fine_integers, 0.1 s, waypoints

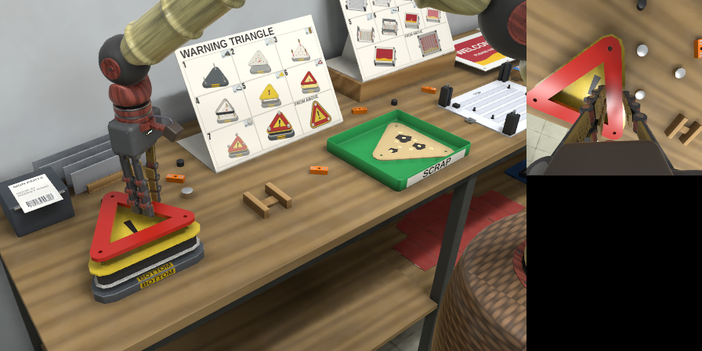R 656 369 108, -1 0 -100, 49 -87 0, 29. Base. Camera -140 688 709, 67 -50 -55, -60 -80 -1
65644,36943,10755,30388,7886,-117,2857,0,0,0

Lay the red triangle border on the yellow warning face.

65623,36915,10287,30410,7884,-126,1498,-8,29,-1
